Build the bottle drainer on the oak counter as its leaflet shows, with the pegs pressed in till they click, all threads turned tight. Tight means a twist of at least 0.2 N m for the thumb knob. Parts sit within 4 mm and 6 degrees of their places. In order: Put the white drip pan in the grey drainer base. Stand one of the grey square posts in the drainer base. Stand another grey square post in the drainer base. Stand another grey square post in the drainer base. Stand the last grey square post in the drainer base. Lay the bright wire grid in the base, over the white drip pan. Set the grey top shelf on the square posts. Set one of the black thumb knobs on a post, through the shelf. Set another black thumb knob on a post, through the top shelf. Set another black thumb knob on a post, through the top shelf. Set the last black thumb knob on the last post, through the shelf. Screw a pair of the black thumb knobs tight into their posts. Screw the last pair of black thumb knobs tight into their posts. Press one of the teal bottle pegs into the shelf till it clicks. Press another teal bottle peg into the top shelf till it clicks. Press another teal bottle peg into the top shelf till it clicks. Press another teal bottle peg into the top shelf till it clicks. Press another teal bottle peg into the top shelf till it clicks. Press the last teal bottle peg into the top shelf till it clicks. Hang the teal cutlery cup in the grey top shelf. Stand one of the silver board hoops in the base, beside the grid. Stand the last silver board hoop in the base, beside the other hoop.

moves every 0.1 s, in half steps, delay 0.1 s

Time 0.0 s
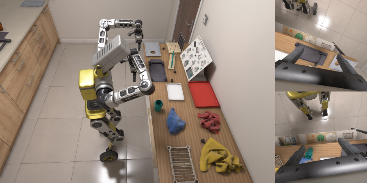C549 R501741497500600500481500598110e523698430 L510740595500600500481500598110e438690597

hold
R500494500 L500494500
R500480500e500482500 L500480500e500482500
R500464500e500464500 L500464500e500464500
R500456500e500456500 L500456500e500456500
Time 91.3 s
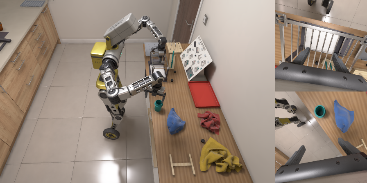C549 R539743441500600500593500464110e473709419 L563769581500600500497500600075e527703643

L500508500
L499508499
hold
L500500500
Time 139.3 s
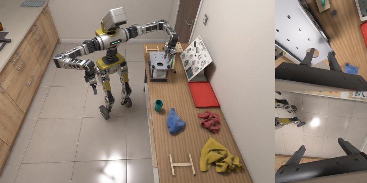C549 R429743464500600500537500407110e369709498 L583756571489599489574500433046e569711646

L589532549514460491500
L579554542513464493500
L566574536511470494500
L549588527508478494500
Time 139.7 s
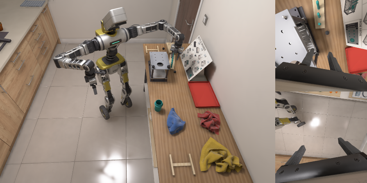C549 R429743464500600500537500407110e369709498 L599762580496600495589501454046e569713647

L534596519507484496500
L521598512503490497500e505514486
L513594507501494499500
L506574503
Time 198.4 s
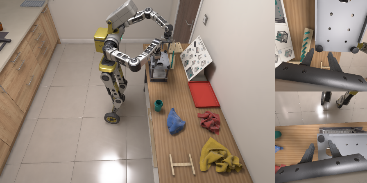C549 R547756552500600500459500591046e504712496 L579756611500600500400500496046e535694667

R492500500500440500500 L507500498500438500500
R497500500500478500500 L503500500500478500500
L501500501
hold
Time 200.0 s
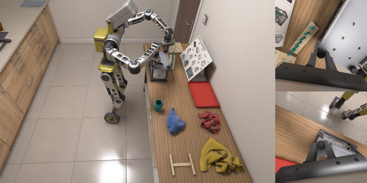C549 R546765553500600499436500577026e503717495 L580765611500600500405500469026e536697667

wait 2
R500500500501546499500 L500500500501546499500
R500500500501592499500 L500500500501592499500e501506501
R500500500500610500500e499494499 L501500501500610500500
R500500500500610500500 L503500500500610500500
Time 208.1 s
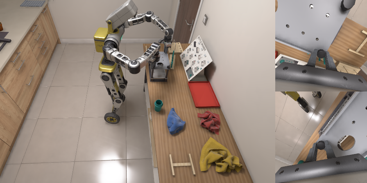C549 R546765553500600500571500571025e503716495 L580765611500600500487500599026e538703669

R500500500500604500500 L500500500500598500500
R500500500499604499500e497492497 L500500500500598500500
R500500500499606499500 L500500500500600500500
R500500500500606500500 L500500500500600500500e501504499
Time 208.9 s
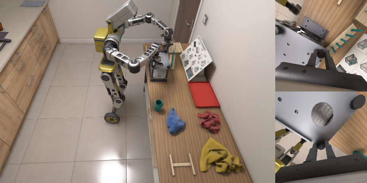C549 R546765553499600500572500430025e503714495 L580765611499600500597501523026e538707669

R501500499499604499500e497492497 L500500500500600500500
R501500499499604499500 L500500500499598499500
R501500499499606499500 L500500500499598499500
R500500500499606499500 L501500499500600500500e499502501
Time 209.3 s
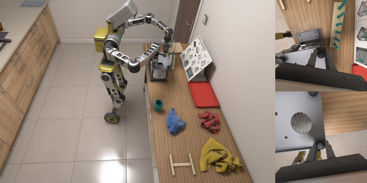C549 R546765553499600500502500400025e503713495 L580765611500600500588500452026e538708670

R500500500499604499500 L501500499500600500500
R500500500499604499500e501488504 L501500499500598500500
R501500499499604501500 L500500500499598499500
R500500500500604500500 L500500500499600499500e500500503
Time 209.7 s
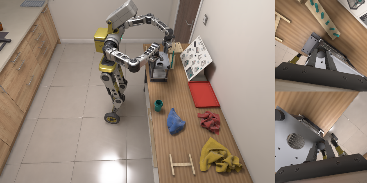C549 R546765553500600500431500427025e502712495 L580765611499600500533500406026e539709669

R500500500500606500500 L500500500500600500500
R500500500500606500500 L501500499500598500500
R500500500500604500500 L500500500500598500500
R500500500500598500510 L500500500500592500510
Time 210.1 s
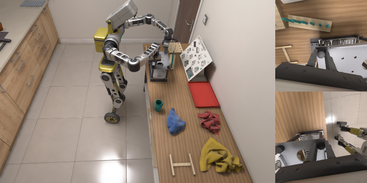C549 R546765553500600500400500506025e502711495 L580765611500600500453500412026e539711670

R500500500500562500508 L500500500500558500508e499496501
L500500500500522500500
hold
R500500500500494500500 L500500500500492500500
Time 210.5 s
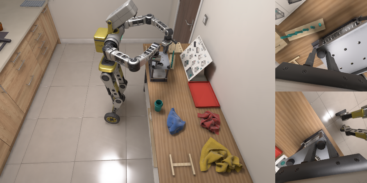C549 R546765553500600500406500533033e502710495 L580765611500600500431500427034e539710670

R500500500500458500500 L500500500500458500500
R500500500500418500500 L500500500500424500500
R499500499499398501500e500500500 L501500501500406500500
R500500500499396501500 L501500501500402500500
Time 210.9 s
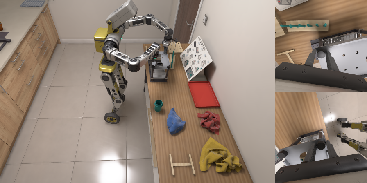C549 R546765553500600500400500493033e502711495 L580765611500600500463500407034e539710670

R501500501500396500500 L500500500500400500500e497492503
R500502500501396501500 L500500500500400500500
R499500499501394501500 L500500500500402500500
R500500500500394500500 L500500500500402500500e500490497
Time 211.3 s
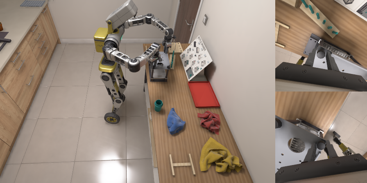C549 R546765553499600500433500425033e503712495 L580765611500600500536500407034e539709670

R500500500500396500500 L500500500500402500500
R500500500500396500500 L499500499500402500500
R500500500500396500500 L500502500500402500500
R500500500500396500500 L500500500500402500500e500492497
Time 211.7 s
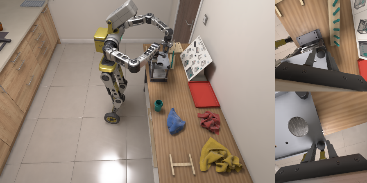C549 R546765552500600500505500400033e503713495 L580765611500600500589500454034e538708670

R500500500500396500500 L500500500500402500500
R500500500501394501500e499498499 L500498500500402500500
R500500500501394501500 L500500500500402500500
R500500500500396500500 L500500500500402500500e500488494
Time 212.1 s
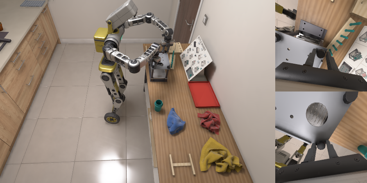C549 R546765552500600500574500432033e503714495 L580765611500600500597500525034e538707670

R500500500500396500500 L500500500500402500500
R500500500500396500500 L500498500500402500500
R500500500500396500500 L500500500500402500500
R500500500500396500500 L500500500500400500500e499488496
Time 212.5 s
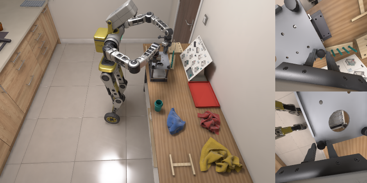C549 R546765553500600500600500503033e503715495 L580765611500600500556500583034e538705669

R500500500500394500500 L500500500500400500500
R500500500499394501500 L500500500500402500500
R500500500499396501500e501498501 L500500500500402500500
R501500501501396501500 L500500500500402500500
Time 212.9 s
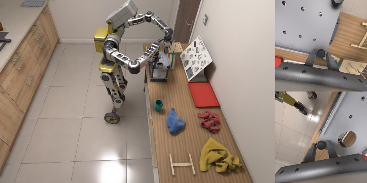C549 R546765553500600499562501579033e503716495 L580765611500600500477500597034e538703668

R500500500501396501500 L500500500500402500500e497488497
R500500500500396500500 L500500500500402500500
R500500500500396500500 L500500500500402500500
R500500500500402500500 L500500500499408499500e497486497
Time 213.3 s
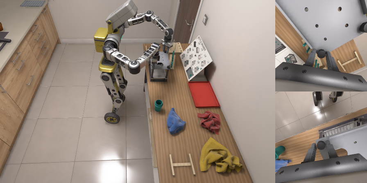C549 R546765553500600500499500600033e503716495 L580765611500600500424500564034e537701668

R500500500500438500500 L500500500500442500500
hold
R500500500500496500500 L500500500500498500500
R500500500500500500466 L500500500500500500466
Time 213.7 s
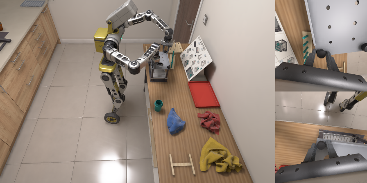C549 R546765553500600500463500593033e503717495 L580765611500600500406500534034e537700667

hold
L500500500
hold
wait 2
R500500500500542500500 L500500500500540500500
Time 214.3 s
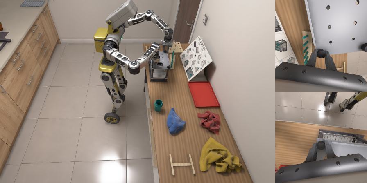C549 R546765553500600500463500593026e503717495 L580765611500600500406500534026e537700667

R500500500500586500500e499494499 L500500500500582500500
R500500500500604500500 L500500500500598500500
R500500500500604500500 L500500500500598500500
R500500500500604500500 L500500500500598500500e501506501
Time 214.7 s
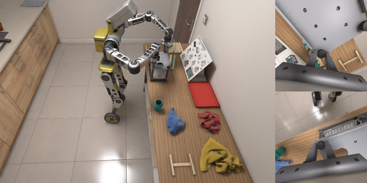C549 R546765553500600500521500598026e503716495 L580765611500600500439500579026e537702668

R500500500500604500500 L500500500500598500500
R500500500500606500500e499494499 L500500500500598500500
R500500500500606500500 L500500500500598500500
R500500500499604499500 L500500500500598500500
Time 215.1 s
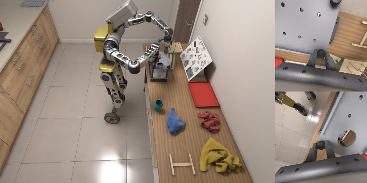C549 R546765553500600500589500546026e503715495 L580765611500600500516500599026e538704669

R500500500499604499500 L500500500500598500500e500504500
R500500500500604500500e499494499 L500500500500598500500
R500500500500604500500 L500500500500598500500
R500500500500606500500 L500500500500600500500
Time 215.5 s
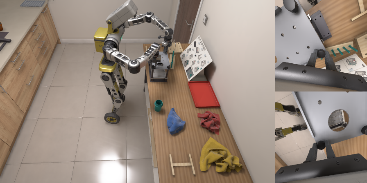C549 R546765553500600500596500472026e503714495 L580765611500600500578500563026e538705669

R500500500499606499500 L500500500501600499500
R500500500499604499500 L500500500501598499500
R500500500499604499500e499490501 L501500501500598500500e500504500
R501500499499604499500 L501500501500598500500
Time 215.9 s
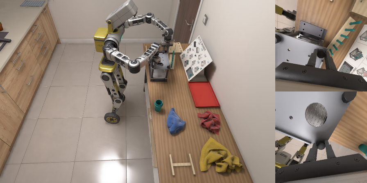C549 R546765553500600500557500418026e503714495 L580765611500600500600500504026e538707669

R501500499499604499500 L500500500500598500500
R501500499499606499500 L500500500500598500500e500506503
R500500500499606499500 L500500500499598499500
R500500500499604499500 L500500500499598499500
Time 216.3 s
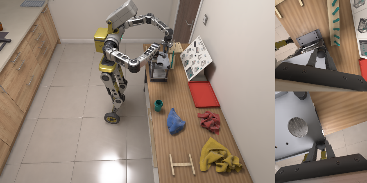C549 R546765553500600500483500402026e503713495 L580765611500600500577500436026e538709669

R500500500500604500500 L503500500500598500500e499502501
R500500500500604500500 L501500499500598500500
R500500500500604500500e500488503 L500500500499600499500
R500500500500606500500 L500500500499600499500e500502503
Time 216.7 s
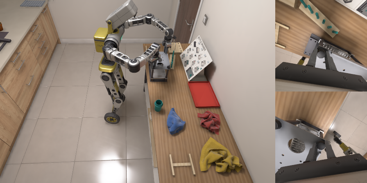C549 R546765553500600500419500441026e503712495 L580765611499600500515500401026e539710669

R500500500500606500500 L501500499500598500500
R500500500500604500500 L501500499500598500500
R500500500500596500510 L500500500499592499510
R500500500500562500508 L500500500499558499508
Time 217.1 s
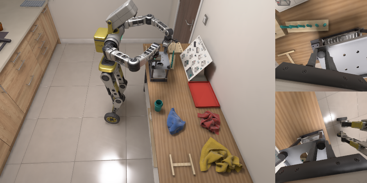C549 R546765553500600500401500515026e502710495 L580766611500600500446500416026e539711669

R500500500500524500500
hold
R500500500500492500500 L500500500500494500500e500490497
R500500500500456500500 L500500500500460500500
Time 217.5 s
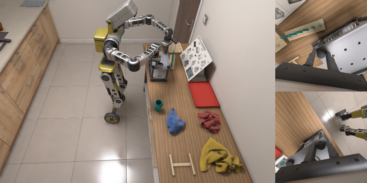C549 R546765553500600500405500533034e502710495 L580766611500600500433500426034e539712670

R500500500500418500500 L500500500500422500500
R500500500500398500500 L500502500500404500500
R500500500500396500500 L500500500500402500500e499496501
R500500500500396500500 L500500500500402500500
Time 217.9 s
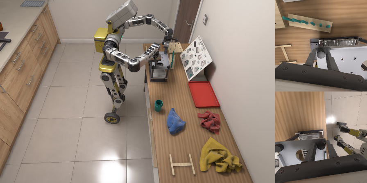C549 R546765553500600500404500474034e502711495 L580766611500600500482500402034e539711670

R500500500500396500500 L500500500500402500500e500490497
R500502500500394500500 L500500500500402500500
R500500500500394500500 L500498500500402500500
R500500500500396500500 L500500500500402500500
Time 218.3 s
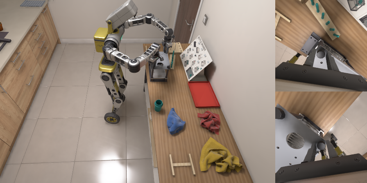C549 R546766553500600500459500409034e503713495 L580765611500600500559500420034e539709670

R500500500500396500500e500498500 L500500500500402500500e499492499
R500500500500396500500 L500500500500402500500
R500500500500396500500 L500500500500402500500
R500500500500396500500 L500500500500400500500e499492499
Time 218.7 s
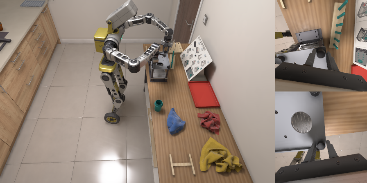C549 R546766553500600500534500406034e503713495 L580766611500600500598500480034e538708670

R500500500500394500500 L500500500500400500500
R500500500500394500500 L500498500500402500500
R500500500499396501500 L500500500500402500500e499490499
R500500500499396501500 L500502500500402500500
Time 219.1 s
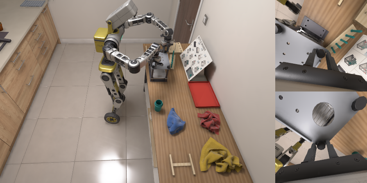C549 R546766553500600500590500457034e503714495 L580766611500600500586500551034e538706669

R500500500500396500500 L500500500500402500500
R500500500501396501500 L500500500500402500500e497492500
R500500500501396501500 L500500500500402500500
R500500500500394500500e499498499 L500500500500402500500
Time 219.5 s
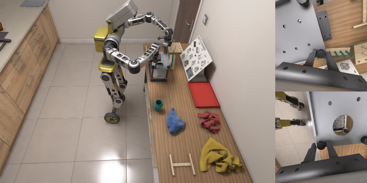C549 R546765553500600500597500523034e503715495 L580766611500600500539500592034e538705669

R500500500500394500500 L500500500500402500500
R500500500500396500500 L500498500499402499500e499488499
R500500500499396501500 L500500500499402499500
R500500500499396501500 L500500500500402500500
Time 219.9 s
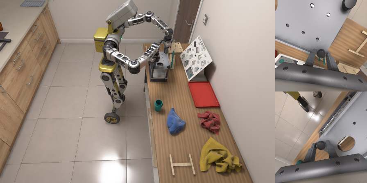C549 R546765552500600500545500589034e503716495 L580765611500600500460500591034e538703669

R500500500501396501500 L500500500500400500500e499490496
R500500500501396501500 L500500500500400500500
R500500500500402500500 L500500500500408500500e496484496
R500500500500438500500 L500500500500442500500
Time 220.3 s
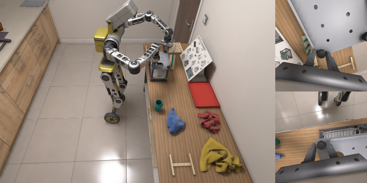C549 R546765553500600500480500598034e503716495 L580766611500600500413500549034e537701668

R500500500500476500500
hold
R500500500500500500466 L500500500500502500466
hold
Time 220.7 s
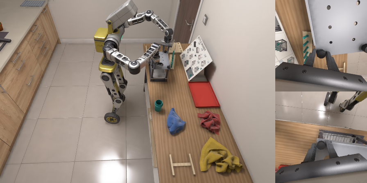C549 R546765553500600500461500592034e503717495 L580766611500600500406500534034e537700667

L500500500500500500500
hold
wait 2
R500500500500544500500 L500500500500540500500
R500500500500588500500e499494499 L500500500500582500500
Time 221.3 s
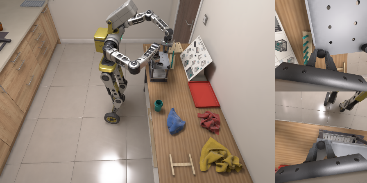C549 R546765553500600500462500592026e503717495 L580766611500600500406500534026e537700667

R500500500500604500500 L500500500500598500500
R500500500499604499500 L500500500500598500500
R500500500499604499500 L500500500500598500500e500506503
R500500500500604500500 L500500500500598500500
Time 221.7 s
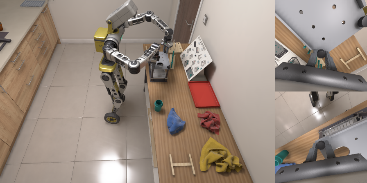C549 R546766553500600500530500595026e503716495 L580766611500600500446500584026e538703668

R500500500500606500500e499494499 L500500500500598500500
R500500500500606500500 L500500500500598500500
R500500500500604500500 L500500500500598500500
R500500500500604500500 L500500500500600500500e501506499
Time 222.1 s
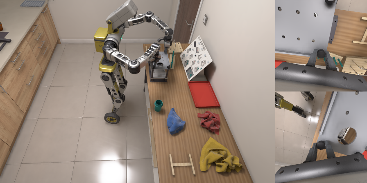C549 R546766553500600500592500538026e503715495 L580766611500600500525500597026e538705669

R500500500499606499500e499494499 L500500500501600499500
R500500500499606499500 L500500500501598499500
R500500500500604500500 L500500500501598499500
R500500500500604500500 L501500501500598500500
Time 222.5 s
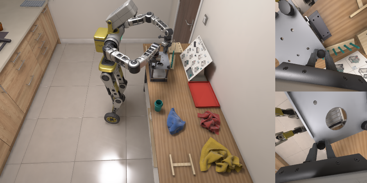C549 R546766553500600500593500462026e503715495 L580766611500600500583500556026e538706669

R500500500499604499500e499494499 L501500501500598500500
R500500500499606499500 L501500501501598499500
R501500499499606499500 L500500500501598499500e499502501
R501500499500604500500e499494499 L500500500500600500500
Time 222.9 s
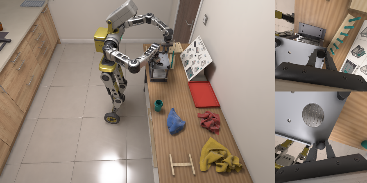C549 R546766553500600500539500408026e503714495 L580766611500600500599500486026e538708670

R501500499499604499500 L500500500500600500500
R500500500499606499500 L500500500499598499500
R500500500499606499500 L500500500499598499500
R500500500499604501500e500490503 L501500499500598500500e499506501
